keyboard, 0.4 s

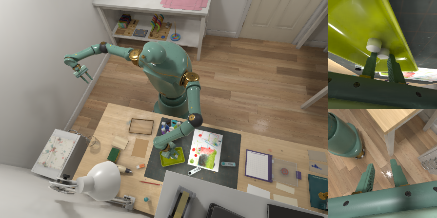R -735 1125 883, 44 82 -36, -64 0 -77, 34. L -19 1275 267, 53 80 -28, 48 -1 87, 23. Base. Camera 2060, -8 89 46, 100 9 0

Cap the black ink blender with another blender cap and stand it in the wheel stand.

L> d15 r48 s28 q3 x23
